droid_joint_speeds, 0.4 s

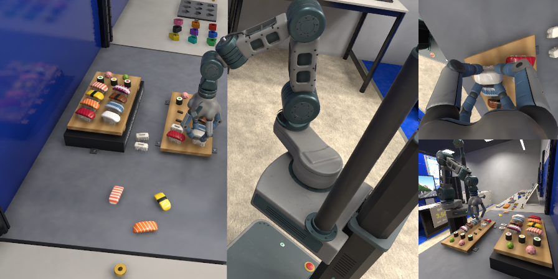R joints 24 -62 7 129 -4 43 63, 437 131 878, -1 5 -100, 92 -39 -3, 42, tips 0 -29 157, 31 0 157, 0 32 157, -32 0 157. Torso joints 550. Base. Camera -125 830 1660, 44 -60 -67, -72 -68 13

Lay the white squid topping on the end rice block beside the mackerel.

[0.00, -0.02, -0.01, 0.03, 0.02, -0.02, -0.01, 0.83, 0.000, -0.002, 0.003, 0.001, 0.003, 0.001, -0.003, 0.000, -0.001, 0.000, 0.003, 0.002, 0.000, 0.000, 0.000, 0.000]
